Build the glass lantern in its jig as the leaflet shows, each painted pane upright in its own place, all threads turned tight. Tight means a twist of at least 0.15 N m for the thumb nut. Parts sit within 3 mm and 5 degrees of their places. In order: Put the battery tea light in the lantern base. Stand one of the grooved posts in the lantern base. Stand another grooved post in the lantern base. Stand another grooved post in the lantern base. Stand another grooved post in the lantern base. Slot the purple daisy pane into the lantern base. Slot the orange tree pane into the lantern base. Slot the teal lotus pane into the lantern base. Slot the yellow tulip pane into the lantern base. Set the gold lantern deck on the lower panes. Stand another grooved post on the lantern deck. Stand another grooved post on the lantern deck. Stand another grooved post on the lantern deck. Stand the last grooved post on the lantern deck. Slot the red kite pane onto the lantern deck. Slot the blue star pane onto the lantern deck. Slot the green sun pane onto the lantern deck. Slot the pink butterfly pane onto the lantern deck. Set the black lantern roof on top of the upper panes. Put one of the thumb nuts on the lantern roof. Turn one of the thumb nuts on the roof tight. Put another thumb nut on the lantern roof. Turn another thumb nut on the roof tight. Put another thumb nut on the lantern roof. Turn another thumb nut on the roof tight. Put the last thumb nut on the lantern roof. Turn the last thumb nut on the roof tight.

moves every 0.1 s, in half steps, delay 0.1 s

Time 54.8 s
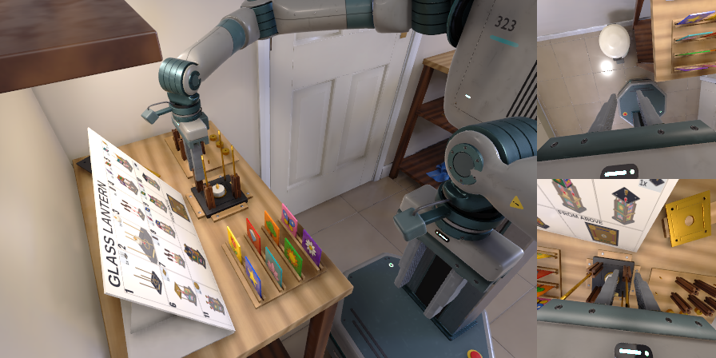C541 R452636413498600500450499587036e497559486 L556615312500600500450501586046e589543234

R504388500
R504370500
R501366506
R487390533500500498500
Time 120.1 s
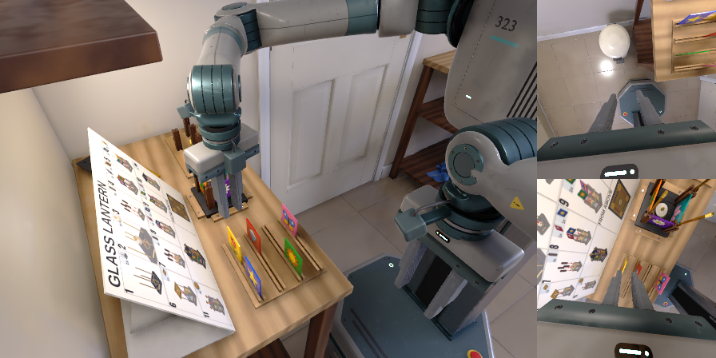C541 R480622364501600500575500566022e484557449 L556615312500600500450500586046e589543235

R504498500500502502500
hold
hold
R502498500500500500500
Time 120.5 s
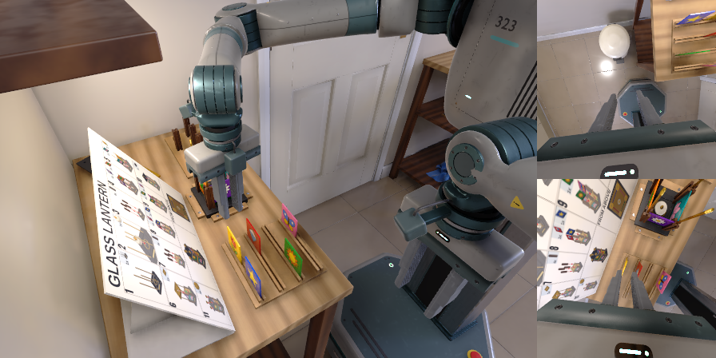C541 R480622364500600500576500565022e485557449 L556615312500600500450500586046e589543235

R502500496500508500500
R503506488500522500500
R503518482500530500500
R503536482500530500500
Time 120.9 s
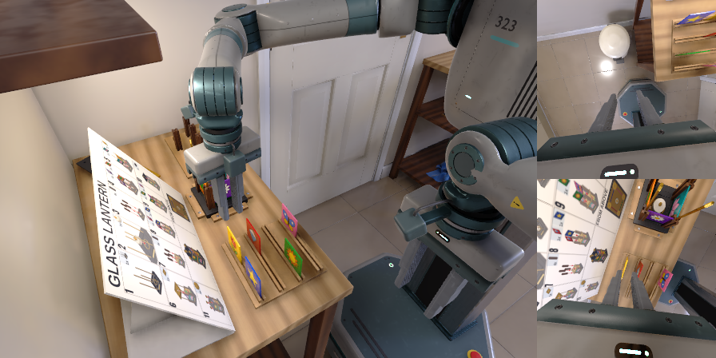C541 R480623363500600500580500559022e484557448 L556615312500600500450500586046e589543235

R503548488500522500500e503524484
R502552494
R502540498
R504524500
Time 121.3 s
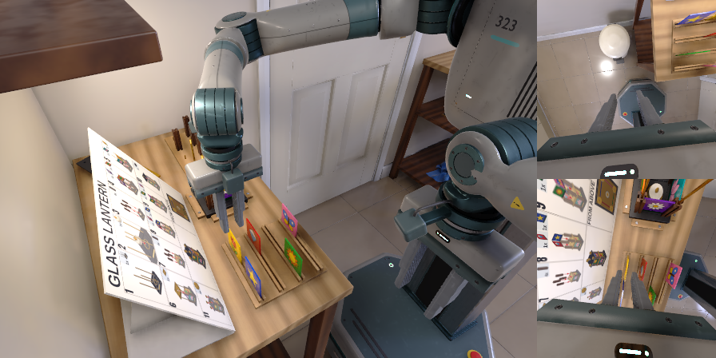C541 R481631360500600500587500549022e485562445 L556615312500600500450500586046e589543235

hold
R502502500
hold
hold
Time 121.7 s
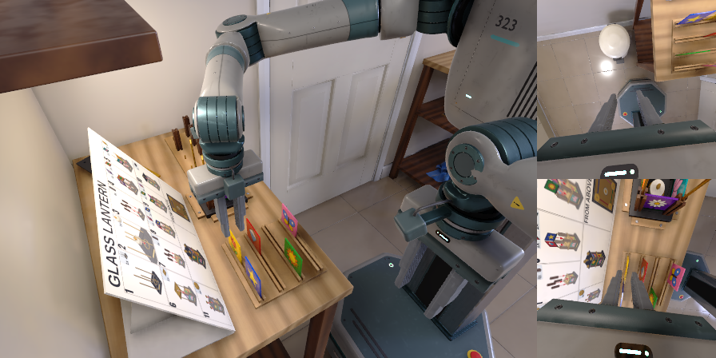C541 R481633360500600500587500549022e485563445 L556615312500600500450500586046e589543235

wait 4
R502498502
hold
hold
hold
R502516502500502500500
R502532502
R502544502
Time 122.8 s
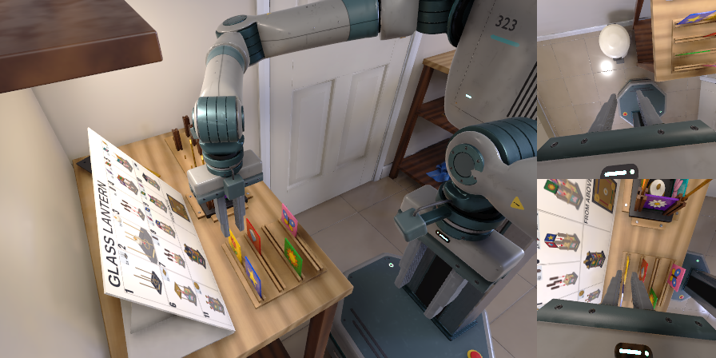C541 R481634361500600500587500549022e486564445 L556615312500600500450500586046e589543235

R502540502
R502528500
hold
hold
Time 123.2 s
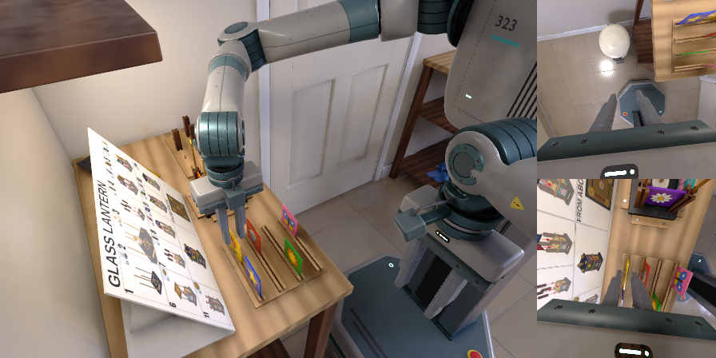C541 R481641361500600500587500548022e486567445 L556615312500600500450500586046e589543235

hold
R502498502500500500478
hold
hold
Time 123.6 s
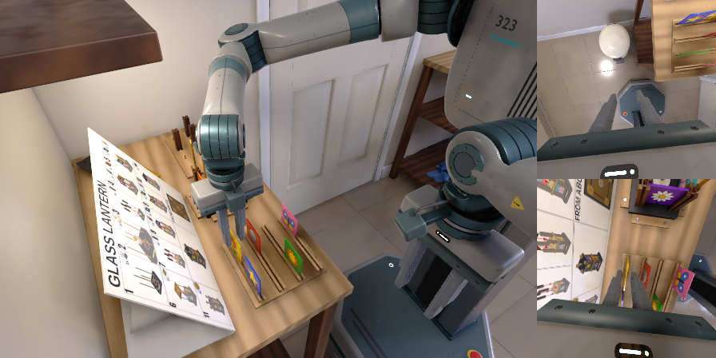C541 R481641361500600500587500548002e486567445 L556615312500600500450500586046e589543235

hold
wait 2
R502472500
R502444502
R502406502500498500500e488450499
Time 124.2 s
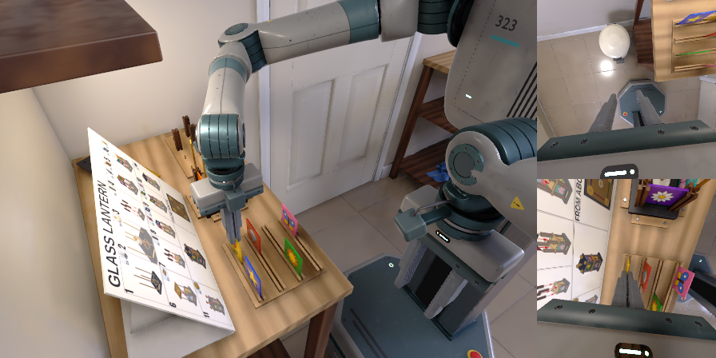C541 R481639361500600500588500548002e486566445 L556615312500600500450500586046e589543235

R501384506500496500500e486436501
R497374516500484500500
R492382529500472500500
R487400541500460500500
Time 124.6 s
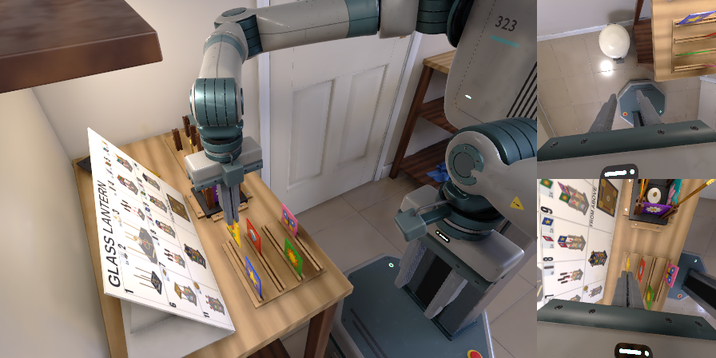C541 R480621362500600500585500553002e484555448 L557615312500600500450500586046e589543235

R484420549502456500500
R486432551502452500500
R486436551502450500500
R484438553502450500500
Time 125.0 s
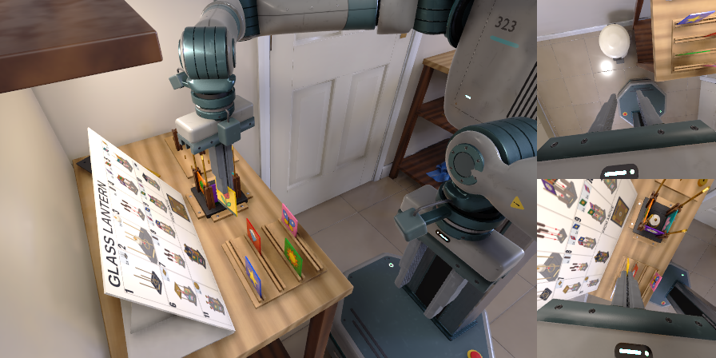C541 R477607370500600500568500573002e484548455 L556615312500600500450500586046e589543235

R484438553502450500500
R484438553502452502500
R484440553500452502500
R483448555500452502500
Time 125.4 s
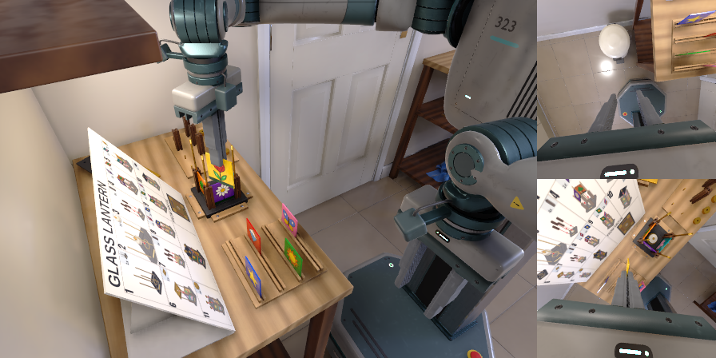C541 R474597379499600500545500589002e486543462 L556615312500600500450500586046e589543235

R481456559502450500500
R479470564502450500500e516482553
R476482570502450500500
R476492576500452502500
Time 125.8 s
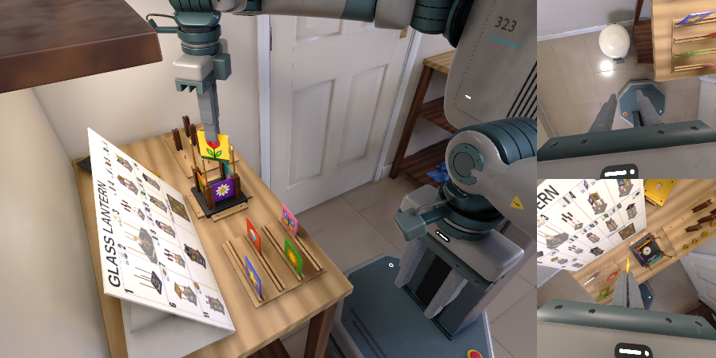C541 R471590389499600500517500599002e489540471 L556615312500600500450500586046e589543235

R476496576500452502500
R475498578500452502500
R476498576502450502500
R476498576502450502500
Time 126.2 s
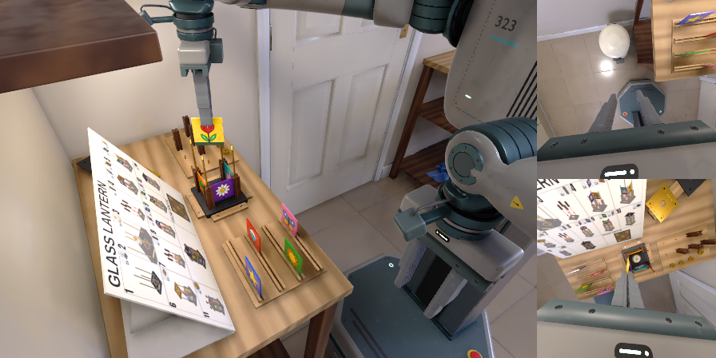C541 R467590400498600499493501600002e492540480 L556615312500600500450500586046e589543235

R476498574502450502500
R478496572500452502500
R478500566500456502500
R484516553500468500500
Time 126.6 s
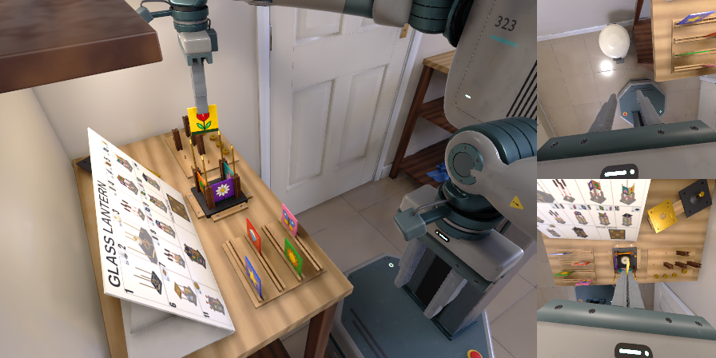C541 R462590414498600499461500592002e498540492 L556615312500600500450500586046e589543235

R489536535502478500500
R497556518
R500572506
R504590500e505528506
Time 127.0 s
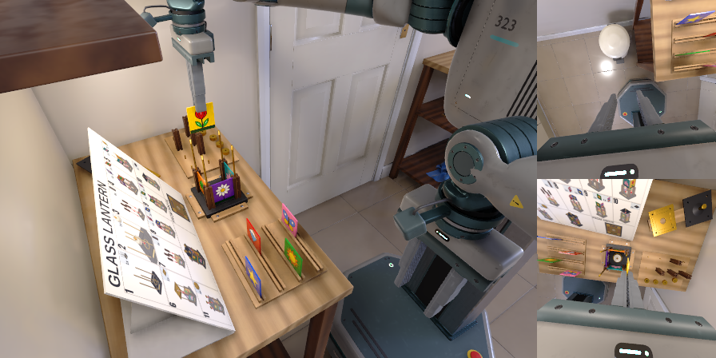C541 R460597420498600499450500587002e501544495 L556615312500600500450500586046e589543235

R504602500e504530502
R504592500
R504574500
R502550498
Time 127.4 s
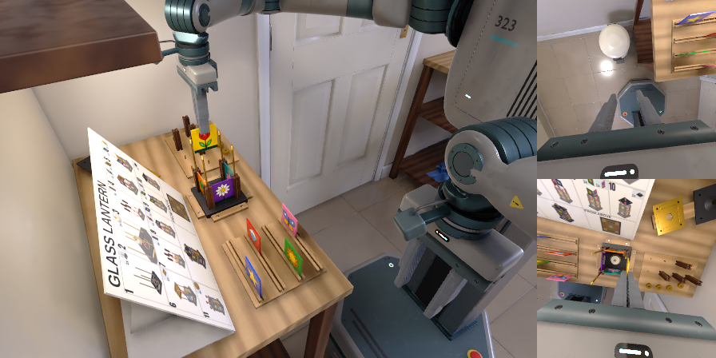C541 R460613420498600499450500586002e501548496 L556615312500600500450500586046e589543235

R502534498
R502520498
hold
hold
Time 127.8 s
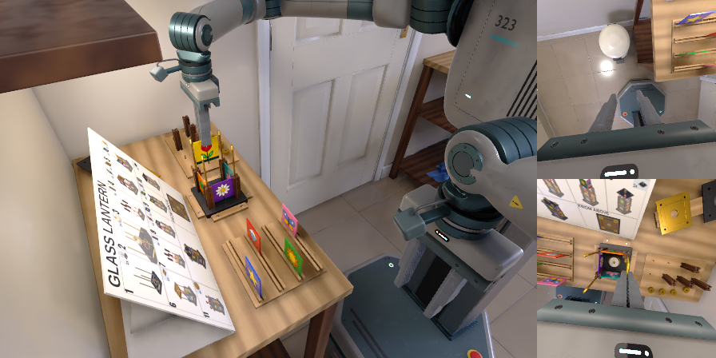C541 R460619420498600499450500586002e502550496 L556615312500600500450500586046e589543235

hold
hold
hold
hold
R504496498
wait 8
R504498496498498500500
R505498492
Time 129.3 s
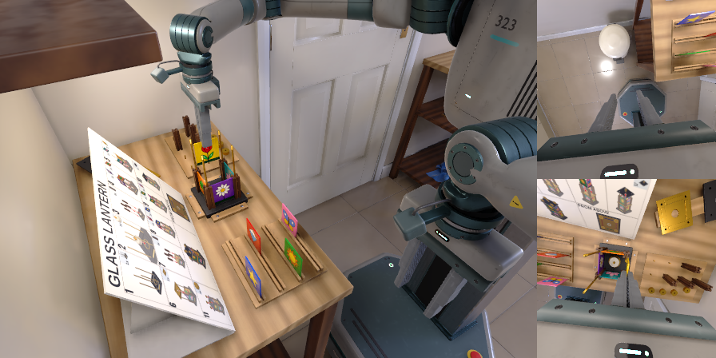C541 R460619420498600499449500586002e502550496 L556615312500600500450500586046e589543235

R507500489
R505502490
R504504494
R504504498
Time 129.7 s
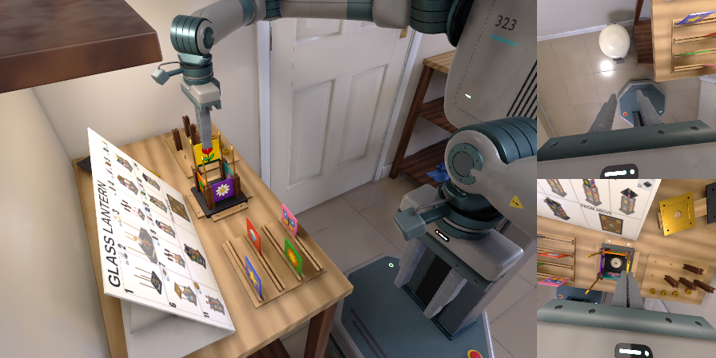C541 R460620418498600498449500586002e501550495 L556615312500600500450501586046e589543235

R504504500
hold
R504502500
R506500500
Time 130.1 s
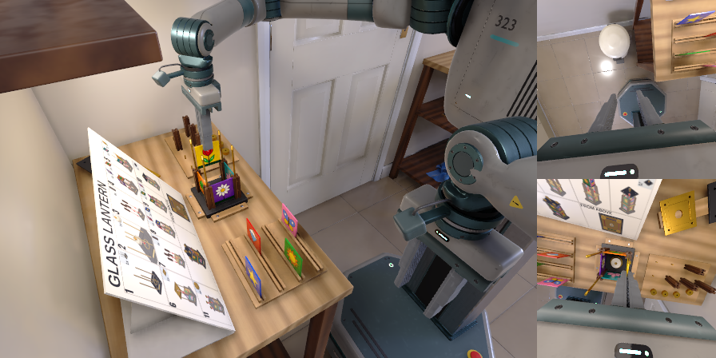C541 R461621418498600498449501586002e502551495 L556615312500600500450501586046e589543235

R506500500
R504502500500500498500
R502506500
hold
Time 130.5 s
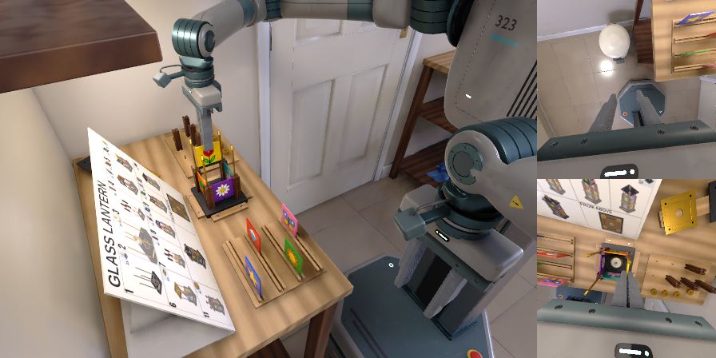C541 R461621419499600498449501586002e502551495 L556615312500600500450500586046e589543235

hold
hold
hold
R502512498502500498500
R500528498
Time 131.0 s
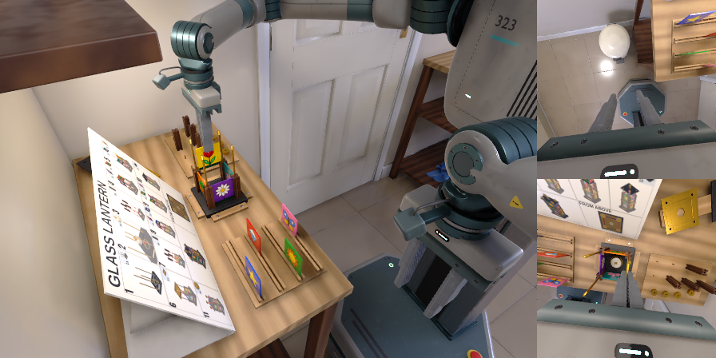C541 R461622419499600498449501586002e501551495 L556615312500600500450500586046e589543235

R498550496
R498562498
R500564498
R502556498
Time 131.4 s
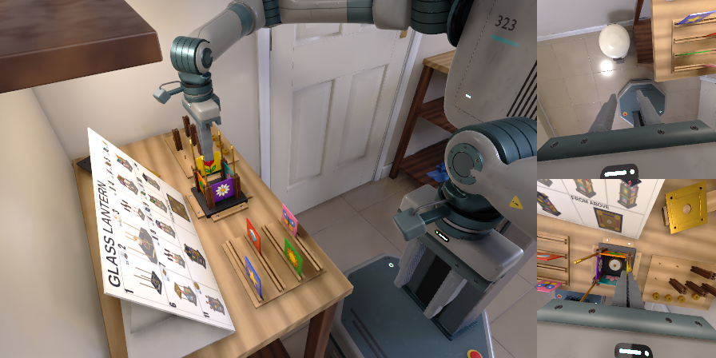C541 R460632418500600499449501586002e501556493 L556615312500600500450500586046e589543235

R504542498
R504528500
hold
R502506500
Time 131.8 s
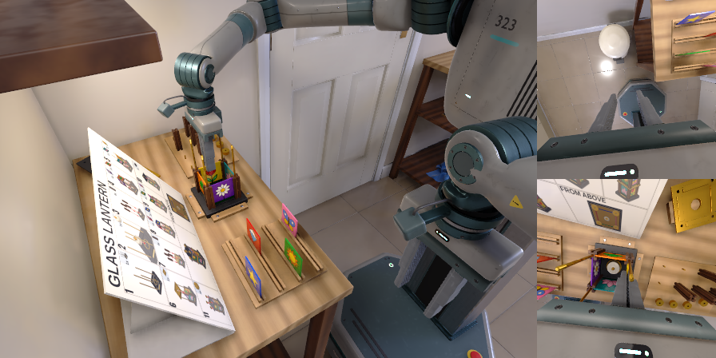C541 R460638418500600499449501586002e501558493 L556615312500600500450500586046e589543235

hold
hold
R502498500
hold
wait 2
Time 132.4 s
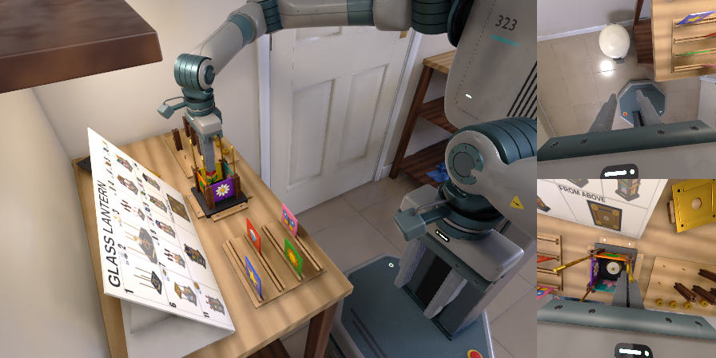C541 R460638418500600499449501586002e501558493 L556615312500600500450500586046e589543235

hold
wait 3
R502498500500500500520
hold
hold
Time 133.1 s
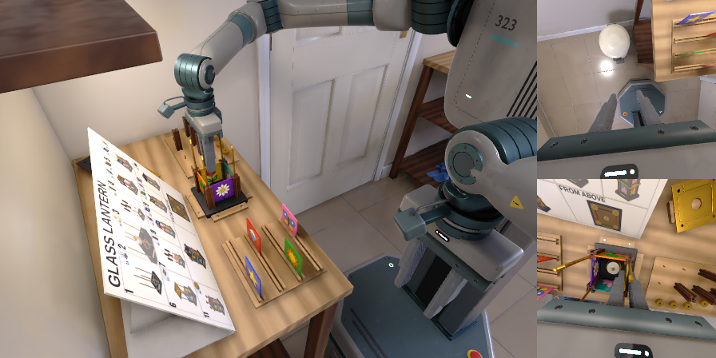C541 R460638418500600499449501586022e501558493 L556615312500600500450500586046e589543235

hold
hold
hold
R502476498
R502452498
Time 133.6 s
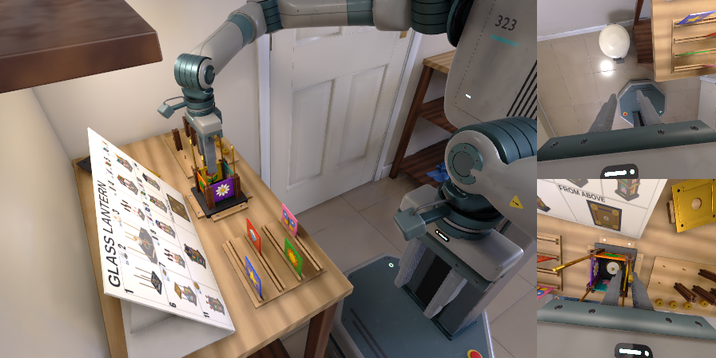C541 R460638418500600499449501586022e501558493 L556615312500600500450500586046e589543235

R502418498
R504394498
R504376500
R500372502
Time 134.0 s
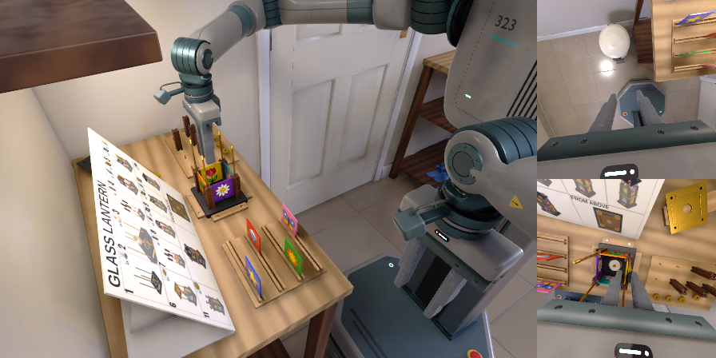C541 R460625418500600499449501586022e501553494 L556615312500600500450501586046e589543235

R473386508500494500500
R443412515500486500540
R410446523502478498540e477476466
R389476529502474500540
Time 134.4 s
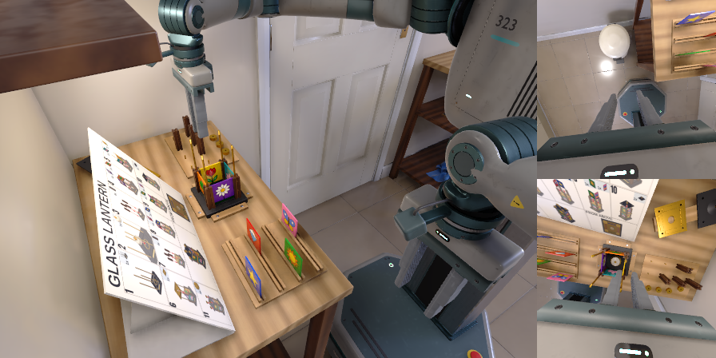C541 R455607420500600499445501584049e499547492 L557615312500600500450500586046e589543235

R381504530502470500540
R379526532502470502537
R387550529502472502500
R395570527502474504500
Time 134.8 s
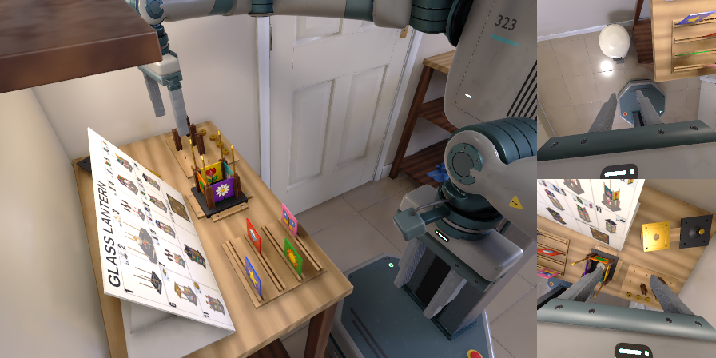C541 R435608425501600499432502573111e494547483 L556615312500600500450501586046e589543235

R404584526502476504500
R408592524502478504500
R414592523502480504500
R424588520502482504500
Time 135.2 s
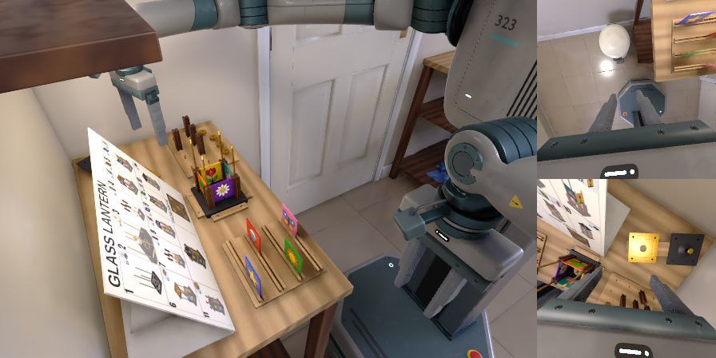C541 R420620429502600499423502564111e491551475 L556615312500600500450501586046e589543235

R445580515502486504500
R465572511502490504500
R481562506
R494552503
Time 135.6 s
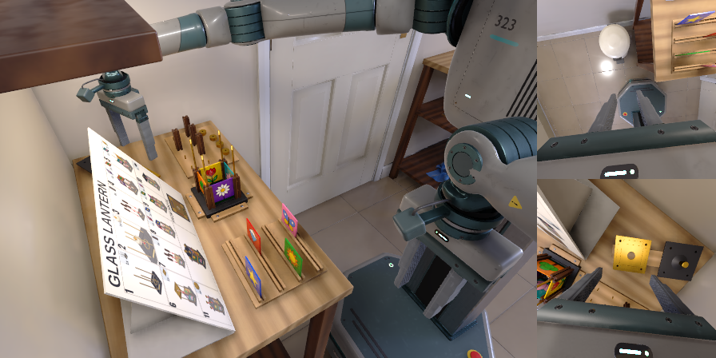C541 R408635432501600499418501557111e487558462 L556615312500600500450501586046e589543235

R500534500
R502516500
hold
hold
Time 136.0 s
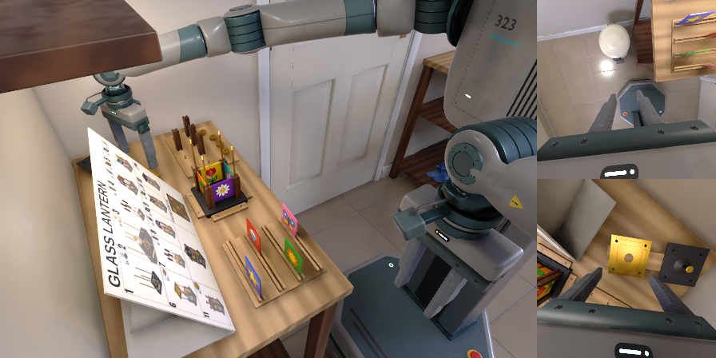C541 R408641432500600500417500556111e488561460 L556615312500600500450501586046e589543235

hold
hold
hold
R504516500e497504484
R504534500
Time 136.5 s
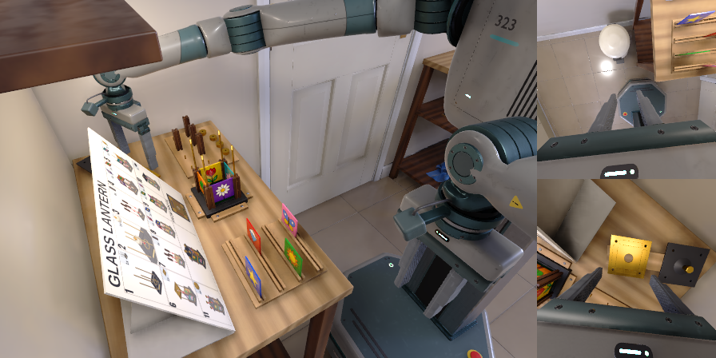C541 R408642432500600500417500556111e488561460 L556615312500600500450500586046e589543235

R504550500
R504556500
R504552498
R504544500
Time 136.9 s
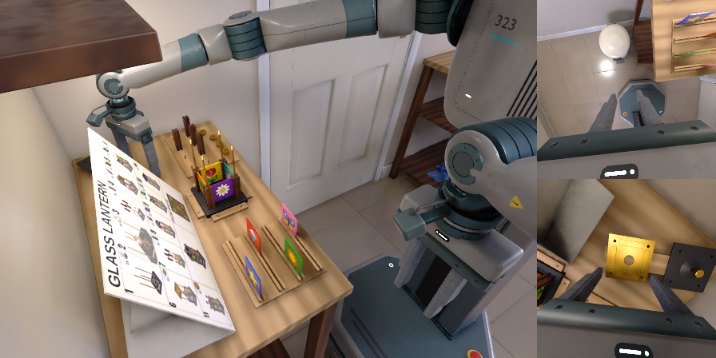C541 R408651432500600500417500556111e488565457 L556615312500600500450501586046e589543235

R504526500
hold
R504510500500500500482
hold
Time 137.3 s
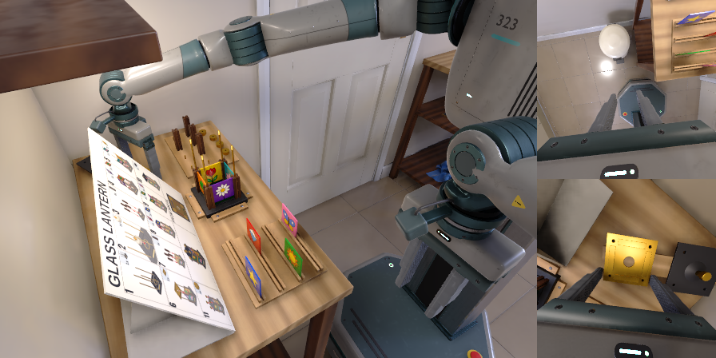C541 R408653432500600499418500557108e488566455 L557615312500600500450500586046e589543235

hold
hold
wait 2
R504486500
R504458500
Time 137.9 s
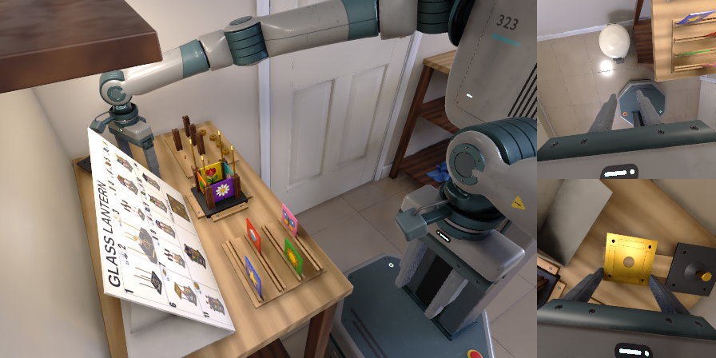C541 R408653432499600499418500557103e488566456 L557615312500600500450500586046e589543235

R504418500
R510382501
R526364500498504500500e500438554
R544366502498508500500e508440569
